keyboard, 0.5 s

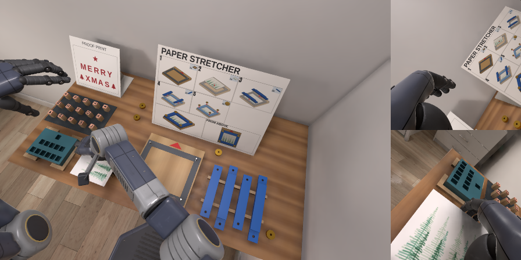R -303 628 213, 0 100 0, -95 0 32, 96, tips 15 -23 117, 21 118 116, 4 118 118, -12 117 116, -28 111 98. L -335 366 279, 25 87 44, -69 47 -54, 96, tips 15 12 123, 21 -106 124, 4 -106 125, -13 -107 122, -28 -104 102. Base. Camera 1470, 3 88 47, 100 -4 0

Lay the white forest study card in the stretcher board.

R> r27
